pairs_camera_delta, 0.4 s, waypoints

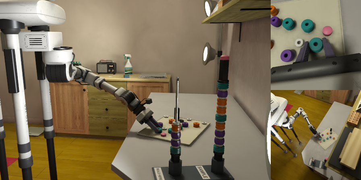R 116 200 1322, 70 70 -11, -35 20 -92, 36. Base. Camera 499, -1 -98 -21

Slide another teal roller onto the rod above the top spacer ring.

position x=+0 y=-38 z=-11 grip=-36 | base forward=+0 left=+0 turn_left=+0.0
